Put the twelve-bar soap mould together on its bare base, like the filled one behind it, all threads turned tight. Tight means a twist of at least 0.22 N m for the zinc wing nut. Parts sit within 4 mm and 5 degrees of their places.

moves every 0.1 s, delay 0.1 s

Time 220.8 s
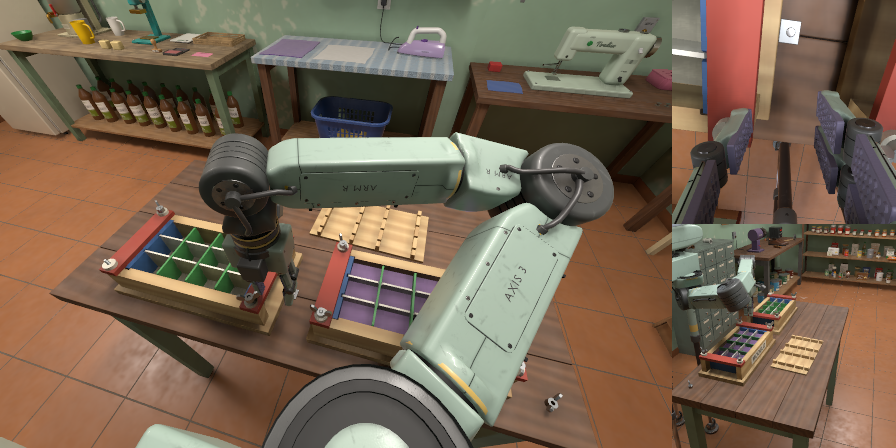C548 R475605308500600500600500490045e565553312

R491501481500489500500
R483500487500488500500e480500517
R478500496500488500500
R477500505499489500500
R479500514499489500500
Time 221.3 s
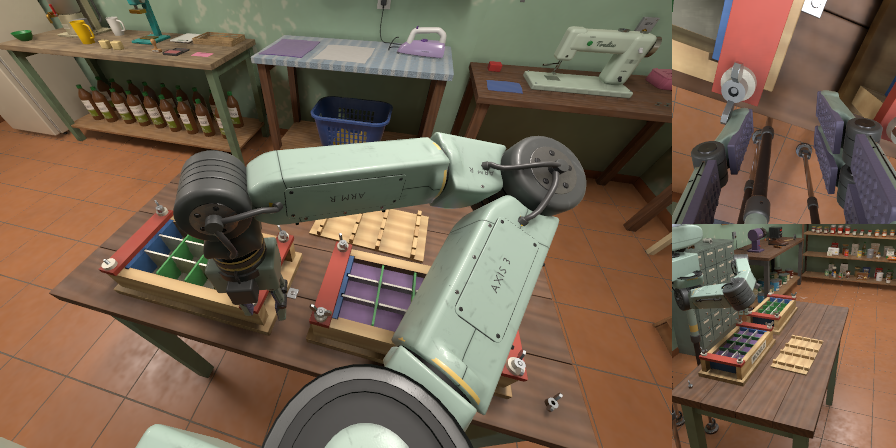C548 R470605301500600500599500511044e558553317

R485500521500489500500
R494500525501488501500
R503499526501488501500
R512500521500489500500
R518500514500490500500
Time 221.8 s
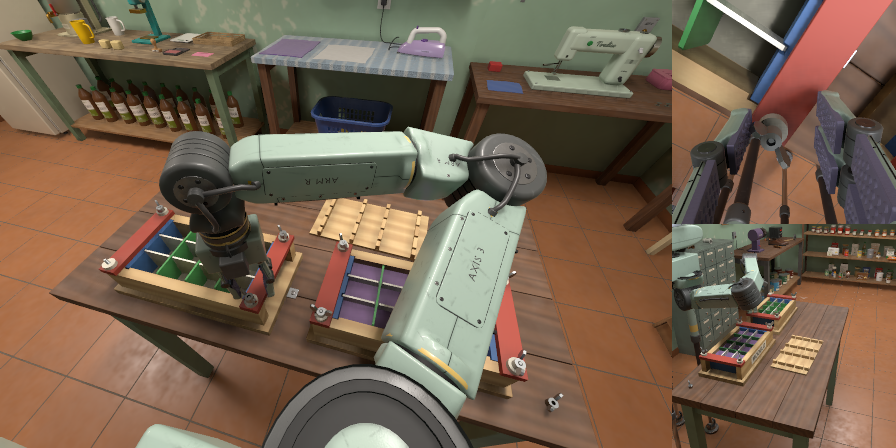C548 R464605311500600500595500532045e553556321

R521500506501489500500e521504486
R522500498501489500500e522494482
R516500488500489500500e517494485
R510500482500488500500
R500500479500488499500
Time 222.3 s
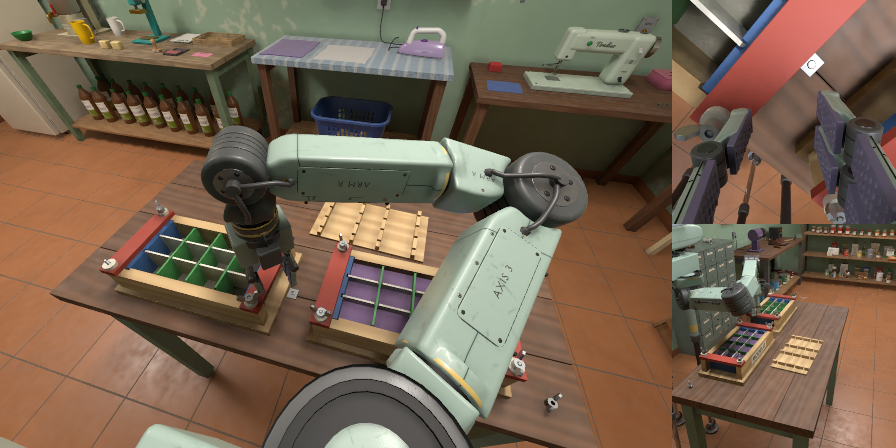C548 R473606313500600500587500550044e563558315

R491500481500489499500
R482500486500489500500
R476500493499488500500
R474500502499488500500
R477500511500489500500
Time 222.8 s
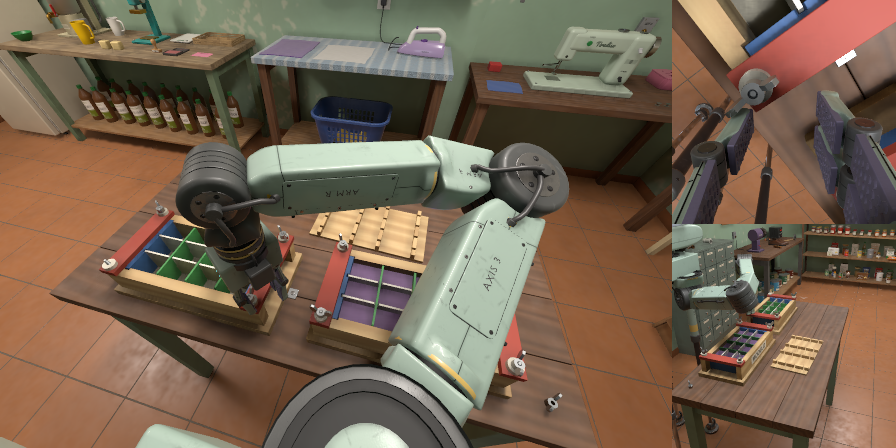C548 R468605305500600500574500568044e556556319

R484500519500489501500
R491500524500489501500
R501500524500489500500
R509500521501489500500e512503494
R516500516501489500500e520495487
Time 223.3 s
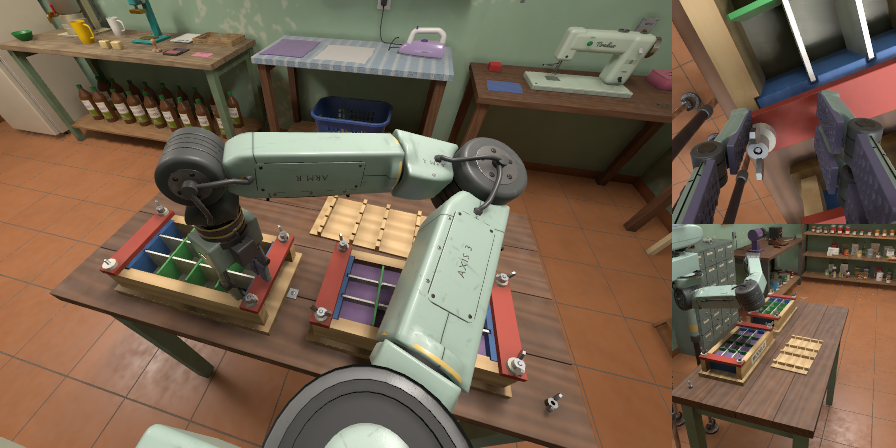C548 R461606314500600499558500581045e550559324

R520500507501489500500e522499486
R520500496500489500500e519504488
R517500488500488500500
R509500482500488500500
R500500478500488500500
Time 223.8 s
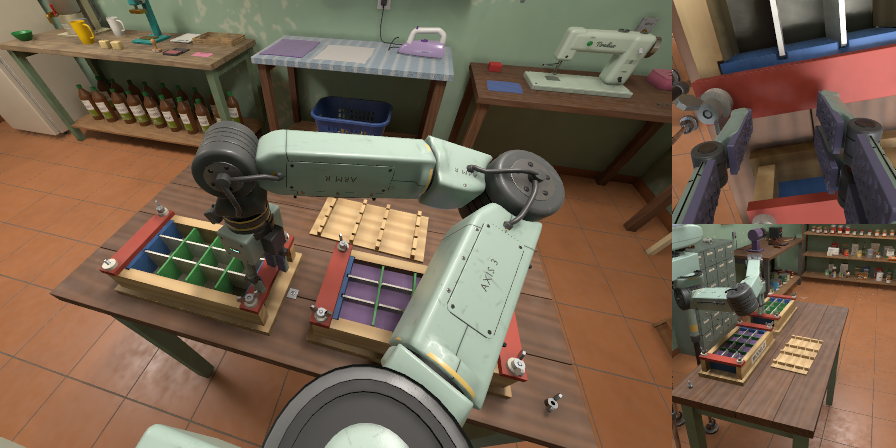C548 R470606316500600500540500592044e559560318

R490500479500489499500
R483500483500489499500
R477500491499489500500
R474500500499489500500
R476500509500489501500
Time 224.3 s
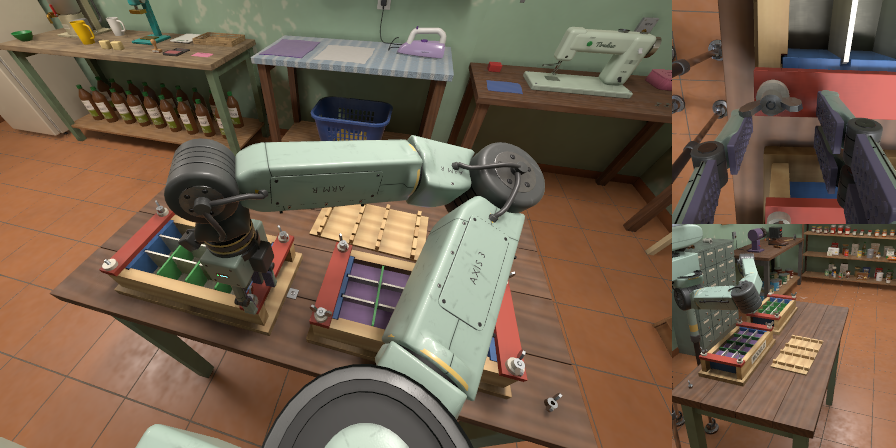C548 R465606307501600500520500598044e552559323

R481500517500489501500
R490500522500488500500
R498500524500488500500e502500499
R508500520501489501500e513494492
R515500514501489500500e518497490
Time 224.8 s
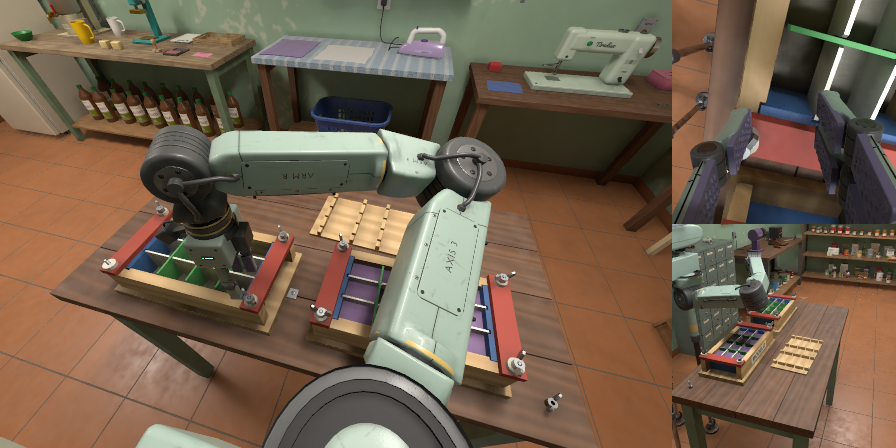C548 R457606315501600499499501600045e545559327

R520499505501489500500
R520500497500489500500
R516500487500489500500e516496489
R510500480500488500500e511486489
R501500477500488500500e501486496
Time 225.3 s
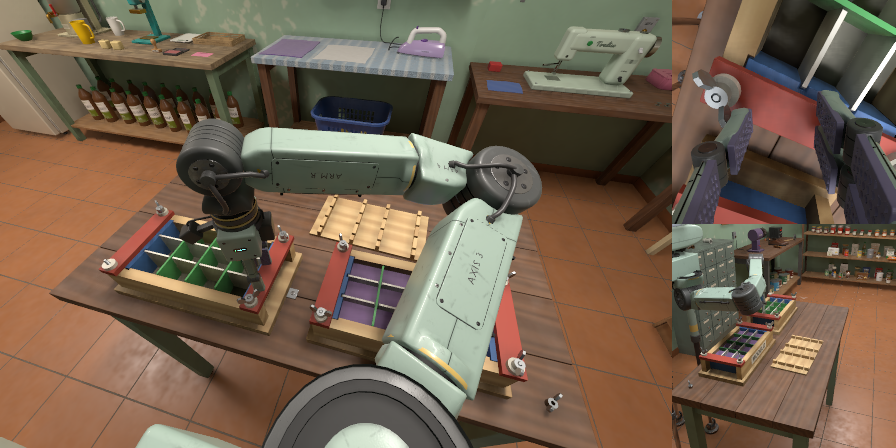C548 R465605316500600500479500598044e555559321

R493500476499488499500e489493505
R483500481500489499500
R477500488500489500500
R475500497499489500500
R477500503499489500500
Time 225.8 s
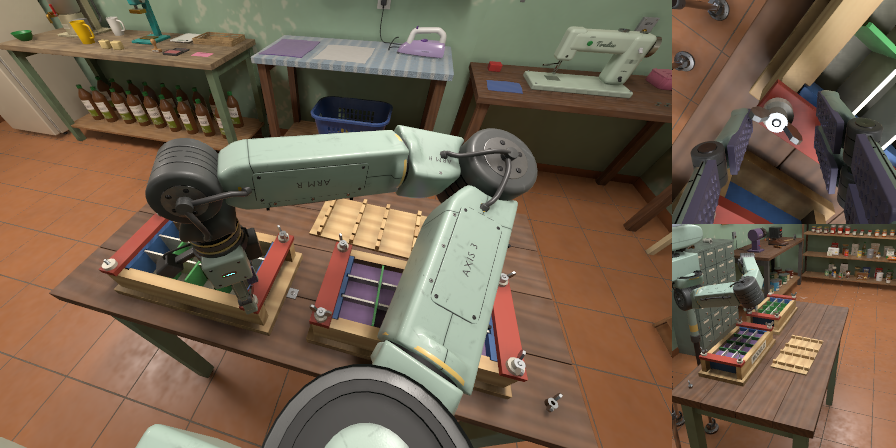C548 R461605306501600501459500591045e548554324

R491501500500493501500
R506501494
R519501494
R522501500
R515501502
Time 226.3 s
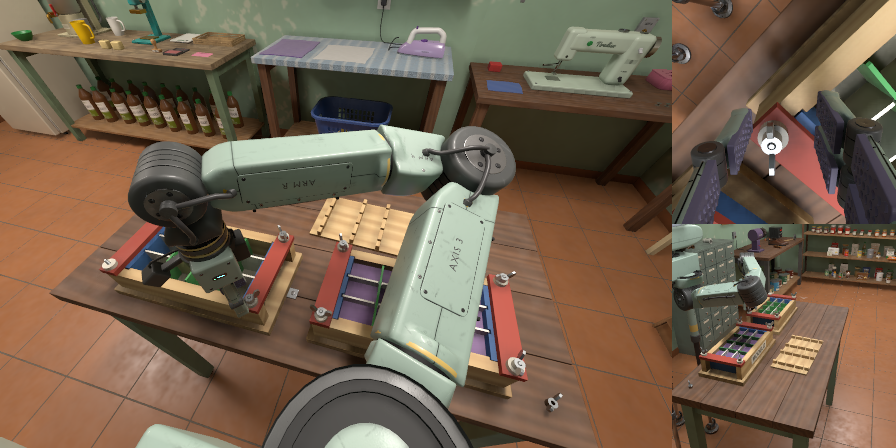C548 R459606305500600500449500586044e546556325

hold
hold
hold
R500500500500500500460
R500500500500500500460
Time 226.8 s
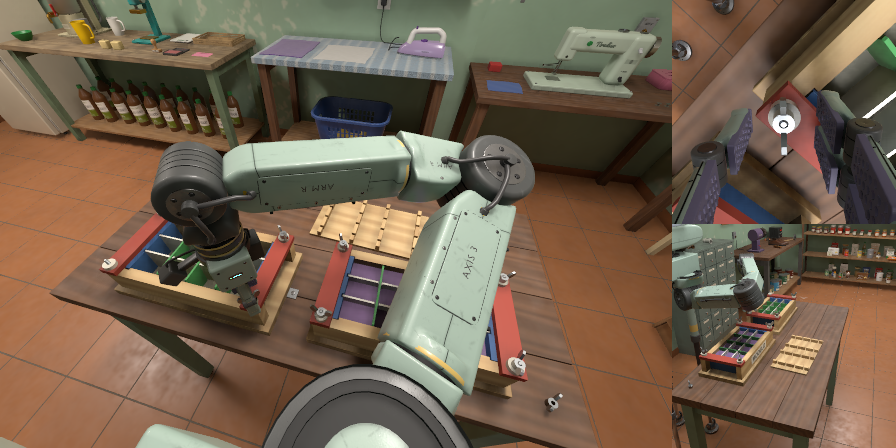C548 R463606306500600500449500586044e551557323

R500500500500500500460
R500500500500500500460
hold
hold
hold
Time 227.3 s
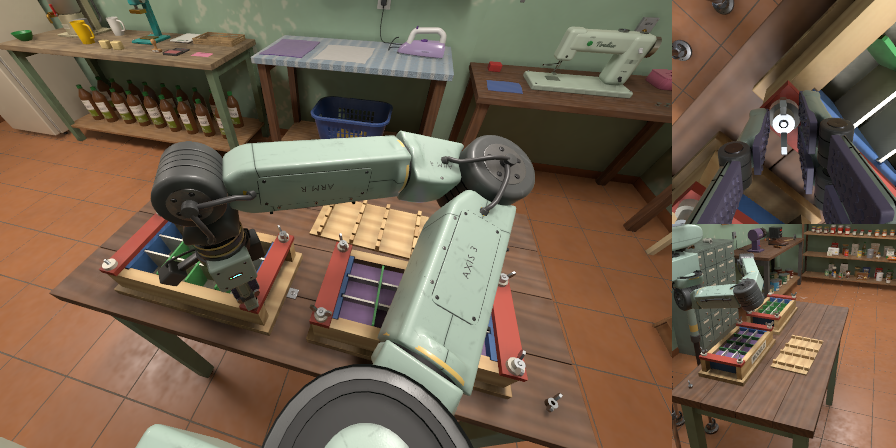C548 R463606306500600500449500586015e551557323

hold
hold
hold
R499500500500504500500
R499500500500523500500
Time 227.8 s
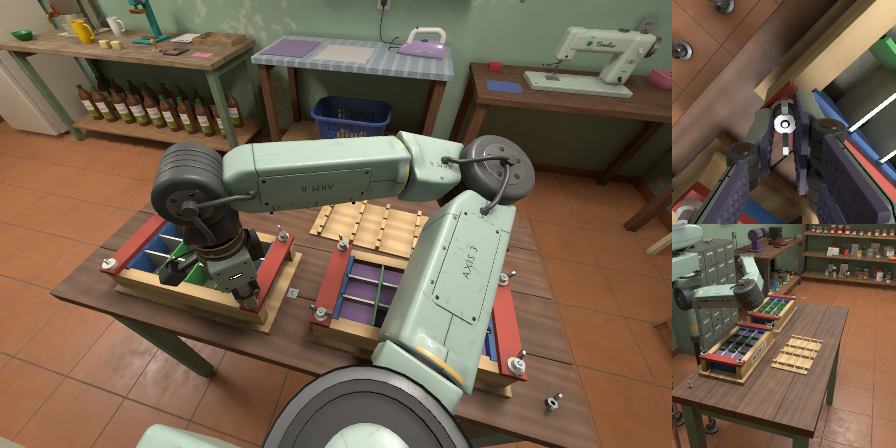C548 R463606305500600500449500586012e551557323

R499500500500543500500
R499500500500553500500
R499500501500556500500
R499500501500557500500e500486494
R499500501500557500500e499496499
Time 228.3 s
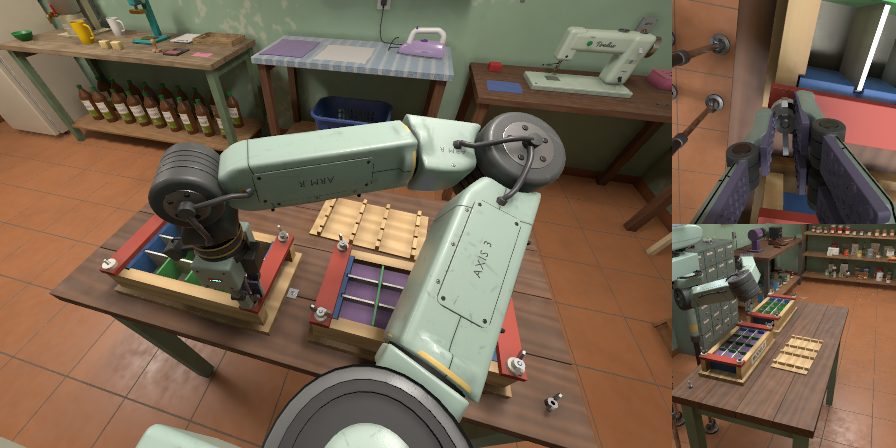C548 R462606305500600500518500598012e552546319

R499499501500556500500e499501501
R499499501500557500500e499502501
R499499501500557500500e500498499
R500499500500553500500e500502502
R500499500501534500500e499506503
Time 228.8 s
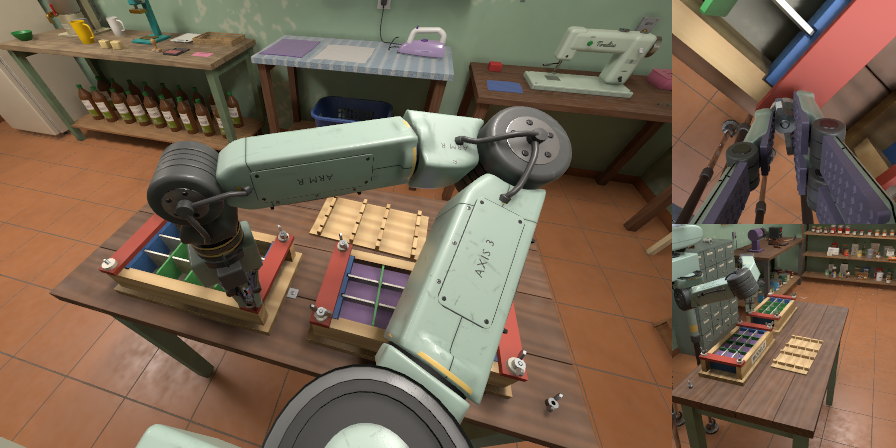C548 R462606305500600499593500537012e552545318

R500499500501515500500
hold
hold
R499500500500502499519
hold
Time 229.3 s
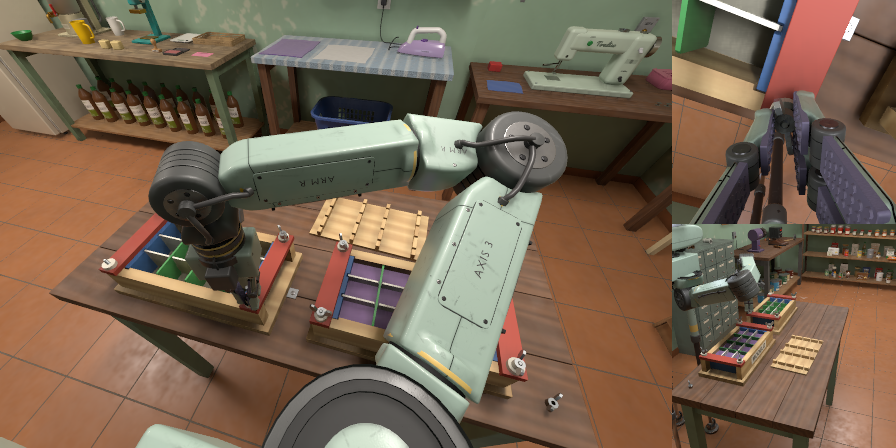C548 R462606305500600500600500509012e552547319

hold
hold
hold
hold
hold
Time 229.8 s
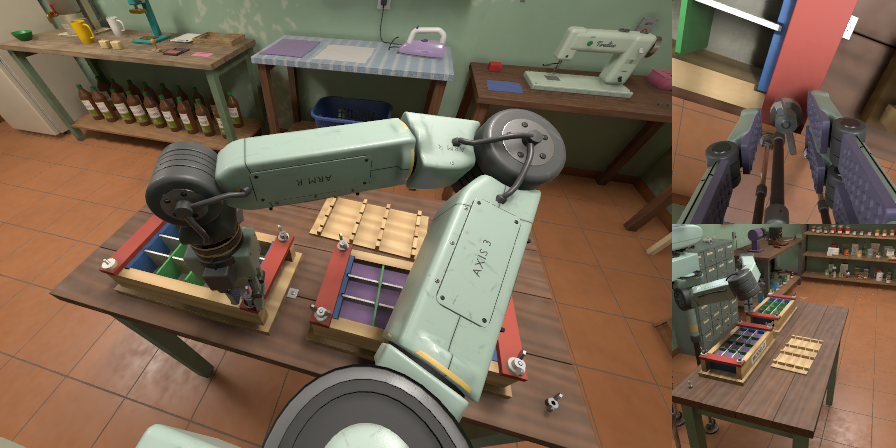C548 R462606305500600500600500507031e551547319

hold
R503488500500499500500
R508475499500497500500
R521468496500491500500
R534470493500485500500
R545478491500480500500
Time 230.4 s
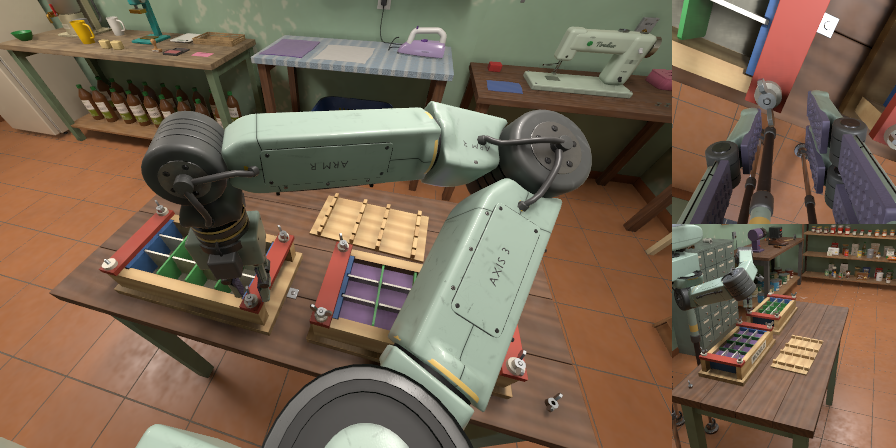C548 R468596305500600500599500516032e555545316

R552487490500477500500e546519464
R553495489499476499500e551511450
R555499488499475499500e550507437
R555501488500475499500e545510430
R556501489500475499500e539513425
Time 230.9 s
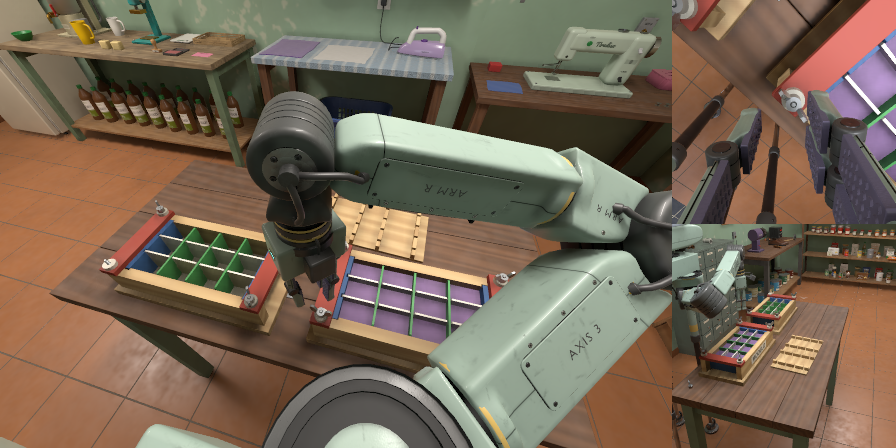C548 R495591299499600500584501554032e579553294

R555500490500475499500e531517425
R554499490500475499500e522518426
R554500489499476499500e515519426
R555501488499476499500e508519427
R555501488500475499500e501519429
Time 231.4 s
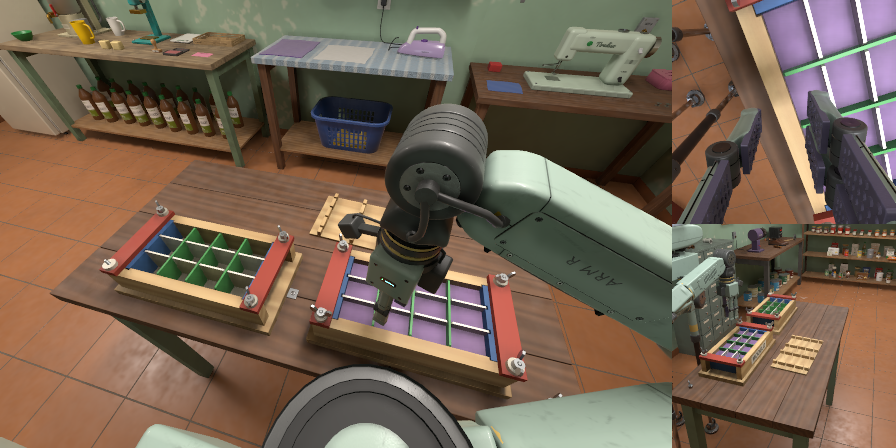C548 R523591294499600500553501585032e595563255

R555500489500475499500e495515435
R554500489500475498500e491511440
R556500489500475498500e487507443
R556500489500475499500e485505451
R555500489500475499500e484502457
